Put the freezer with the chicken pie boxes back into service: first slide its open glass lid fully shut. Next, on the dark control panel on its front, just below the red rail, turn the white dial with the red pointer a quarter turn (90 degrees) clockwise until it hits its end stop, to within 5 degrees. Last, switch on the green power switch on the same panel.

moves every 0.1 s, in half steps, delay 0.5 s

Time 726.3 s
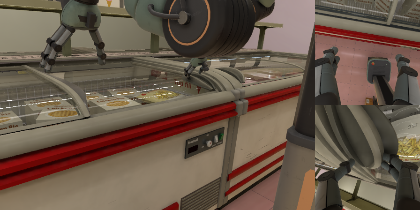C517 R552560583495575566413529460061t500462645i512539646m488541647e585482480 L450525399476594524569499572126t500575645i512426647m488426647e517500334

Ri500495503m500481499
Ri500494503m500480498
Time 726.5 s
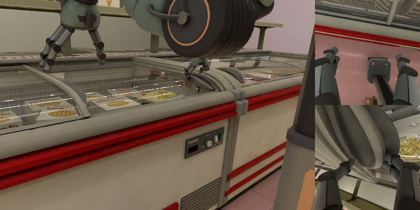C517 R553560584495576565413529460062t500462645i512540646m488542647e585481481 L450525399476594524569499572126t500575645i512426647m488426647e517500334

Ri500493503m500479498
R522512514i500493502m500478497
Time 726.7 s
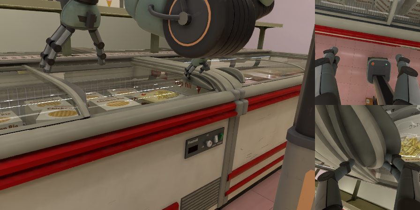C517 R553559584494576565413528459064t500462645i512542646m488544646e585480482 L450525399476594524569499572126t500575645i512426647m488426647e517500335

R509504504i500492502m500477497
R499496494503504495500i500492502m500476497
R501484491508504506500i500492501
R509470487515502517500m500479496
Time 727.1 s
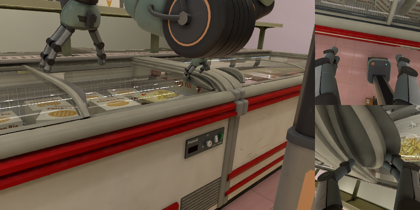C517 R553559584494576565413528459064t500462645i512542646m488544647e585480482 L450525399476594524569499572126t500575645i512426647m488426647e517500335

R520456470520498532500
R529456445520494542500m500489497 L504496493
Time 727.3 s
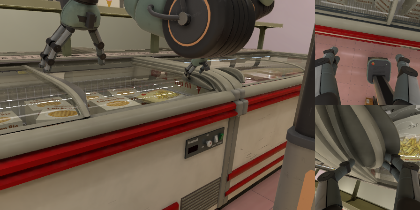C517 R553559584494576565413528459063t500462645i512541647m488543647e585481482 L450525399476594524569499572126t500575645i512426647m488426647e517500335

R533474421515492550500i500499499m500510502 L503496495
R539498408510490554500i500503499m500516503
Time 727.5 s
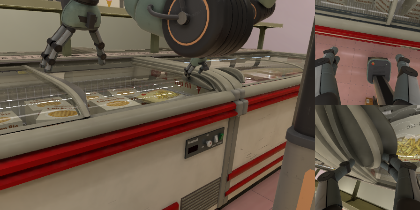C517 R552559583495576565413529459058t500462645i512536648m488537647e586482480 L450525401476594524570500572126t500575645i512426647m488426647e517500335

R545514407506490557500i500504499m500515503
R547520411506490557500 L497502501
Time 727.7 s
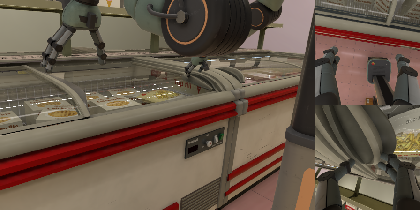C517 R552556582489572569411524461052t500462645i512536648m488525645e592485476 L450525401476594524570500572126t500575645i512426647m488426647e517500334

R546518423506492552500 L500500500
R549520427507496548500 L501500498
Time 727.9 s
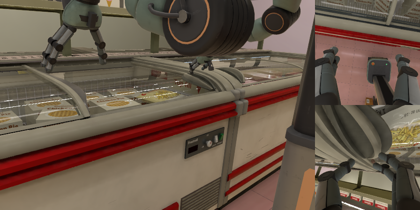C517 R555552576477564573409512461047t500462645i512533648m488520643e604488470 L451524400475594524570500572126t500575645i512426647m488426647e517500334

R545516432508498546500
R545518432507500543500
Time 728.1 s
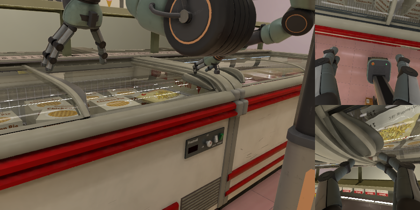C517 R559553567463557574410496458054t500462645i512534647m488531646e617488464 L451524400475594524569500572126t500575645i512426647m488426647e517500334

R541516434508500542500
R541516431508502542500
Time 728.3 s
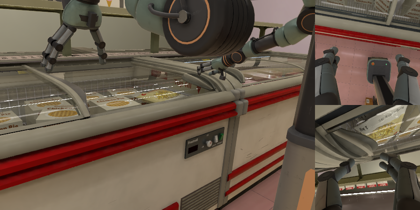C517 R563555558451547573413479455057t500462645i512536647m488536647e627487458 L450524400475594524569500572126t500575645i512426647m488426647e516500334

R536514431508504539500
R534512431507504536500
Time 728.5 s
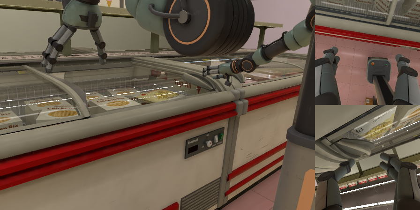C517 R568556551443537574418466454057t500462645i512536647m488536647e631486454 L451524401476594524569500572126t500575645i512426647m488426647e517500334

R525506444506502530500
R517502461504500519500
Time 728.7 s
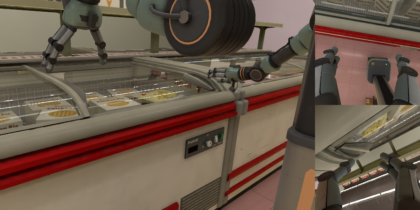C517 R573558545438526574424455453058t500462645i512536647m488536647e632487450 L451524400475594524569500572126t500575645i512426647m488426647e517500334

R508498481502500511500
hold
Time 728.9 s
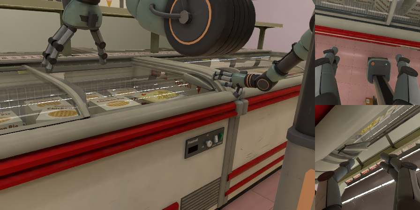C517 R577560538436515575431446452058t500462645i512536647m488536647e630489447 L451524400475594524569500572126t500575645i512426647m488426647e517500334

hold
R499500497
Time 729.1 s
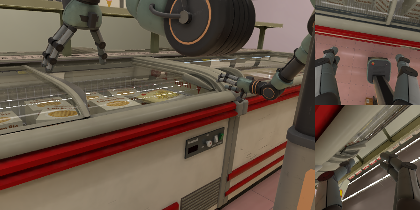C517 R580561531436506577437439452058t500462645i512536647m488536647e628491444 L451524400475594524569500572126t500575645i512426647m488426647e517500334

hold
hold
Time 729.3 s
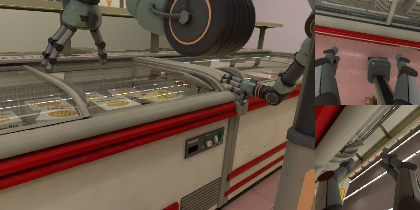C517 R582561528436501577441436451058t500462645i512536647m488536647e625492443 L451524400475594524569500572126t500575645i512426647m488426647e517500334

R501500498 L499502497
R501508498e503510499 L499508497e500510500
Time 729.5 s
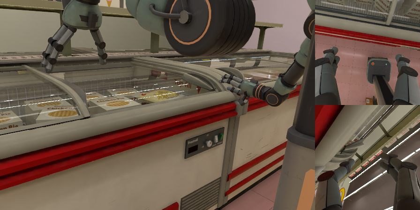C517 R582561528436500577442435451058t500462645i512536647m488536647e625493443 L451524400475594524569500572126t500575645i512426647m488426647e517500334

R500516500e504520498 L501518498e499520502
R500526500e504528498 L501526498e501530503
